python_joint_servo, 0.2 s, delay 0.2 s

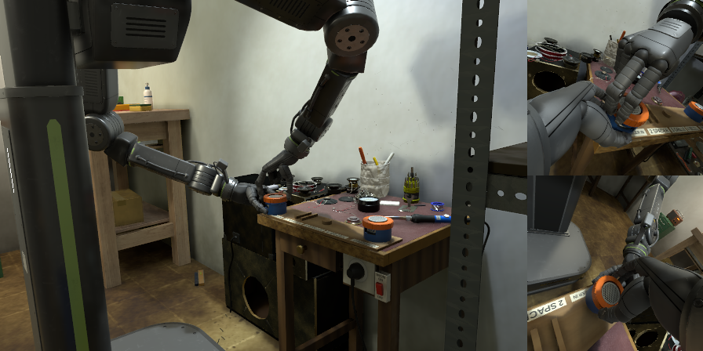R joints 73 20 -124 81 -52 38 88, 385 -22 610, 0 -1 -100, -57 82 -1, 53, tips 13 8 104, 20 74 106, 5 73 105, -8 36 47, -18 35 43. L joints -5 19 -41 83 -56 6 140, 383 -15 577, 8 -89 -44, -100 -9 0, 32, tips 12 -8 104, 13 -68 105, 5 -38 53, -9 -35 47, -18 -35 43. Torso joints 621. Base. Camera -233 -819 858, 58 79 -19, 80 -60 -4
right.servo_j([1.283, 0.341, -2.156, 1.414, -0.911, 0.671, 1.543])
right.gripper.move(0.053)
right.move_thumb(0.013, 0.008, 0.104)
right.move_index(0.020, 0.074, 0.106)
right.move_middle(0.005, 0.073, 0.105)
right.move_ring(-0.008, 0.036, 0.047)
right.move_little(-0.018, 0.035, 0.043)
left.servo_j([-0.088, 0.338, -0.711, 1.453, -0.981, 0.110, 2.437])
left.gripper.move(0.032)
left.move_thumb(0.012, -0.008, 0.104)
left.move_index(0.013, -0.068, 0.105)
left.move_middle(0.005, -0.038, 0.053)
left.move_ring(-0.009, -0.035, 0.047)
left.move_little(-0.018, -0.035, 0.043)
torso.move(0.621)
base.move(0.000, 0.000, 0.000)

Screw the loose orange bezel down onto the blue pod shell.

right.servo_j([1.494, 0.263, -2.566, 1.699, -0.733, -0.142, 2.142])
right.gripper.move(0.038)
right.move_thumb(0.013, 0.031, 0.101)
right.move_index(0.019, 0.062, 0.105)
right.move_middle(0.005, 0.060, 0.103)
right.move_ring(-0.008, 0.035, 0.047)
right.move_little(-0.018, 0.034, 0.044)
left.servo_j([-0.091, 0.332, -0.706, 1.448, -0.984, 0.115, 2.433])
left.gripper.move(0.017)
left.move_thumb(0.014, -0.031, 0.100)
left.move_index(0.014, -0.045, 0.100)
